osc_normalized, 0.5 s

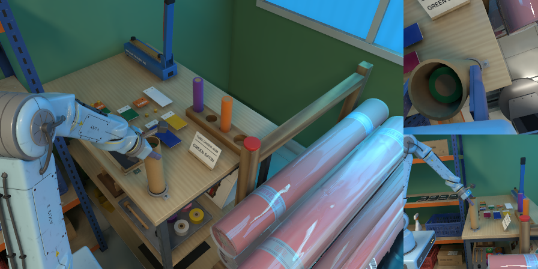R 461 223 192, 59 -9 -80, -17 -99 -2, 68. Base. Camera 124 -365 917, 47 54 -69, 75 -66 0

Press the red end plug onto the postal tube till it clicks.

[0.047, -0.036, 0.038, 0.000, 0.000, 0.000, -0.99, 0.000, 0.000, 0.000]
